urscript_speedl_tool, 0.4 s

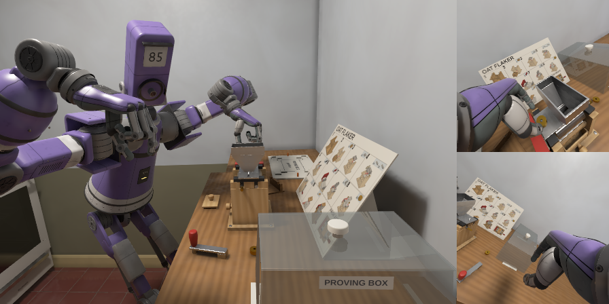R -174 118 500, 20 98 -3, 97 -20 -15, 17, tips 15 24 124, 15 69 125, 7 43 74, -10 40 66. L 56 220 888, -6 97 -23, -96 1 26, 20, tips 15 -22 124, 16 -71 126, 6 -43 74, -10 -40 66. Base. Camera 437, -1 25 97, 100 6 0

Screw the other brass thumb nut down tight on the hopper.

speedl(in_tool([0.000, 0.000, 0.000, 0.00, 0.00, 0.00]), a=5) # right
rq_move(211) # right
set_thumb([0.000, 0.000, 0.000]) # right
set_index([0.000, 0.000, 0.000]) # right
set_middle([0.000, 0.000, 0.000]) # right
set_ring([0.000, 0.000, 0.000]) # right
speedl(in_tool([0.004, 0.000, -0.023, 0.00, 0.00, 0.00]), a=5) # left
rq_move(202) # left
set_thumb([0.000, 0.000, 0.000]) # left
set_index([0.000, 0.000, 0.000]) # left
set_middle([0.000, 0.000, 0.000]) # left
set_ring([0.000, 0.000, 0.000]) # left
set_base([0.000, 0.000, 0.000])
